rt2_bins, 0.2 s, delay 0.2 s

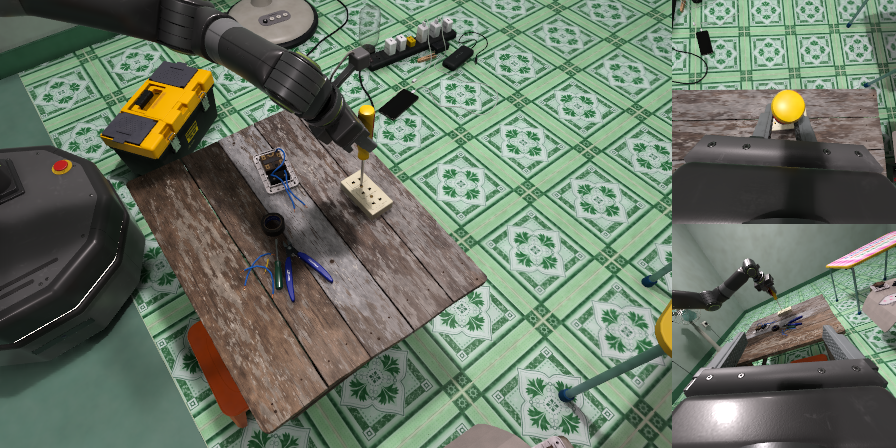R 617 50 558, -9 99 -7, 94 6 -34, 110. L 479 696 517, 9 58 -81, 99 -15 0, 27. Camera 880 339 1080, -43 31 -85, 59 81 0

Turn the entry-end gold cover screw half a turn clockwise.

0 128 128 128 128 128 128 0 128 128 127 128 128 128 255
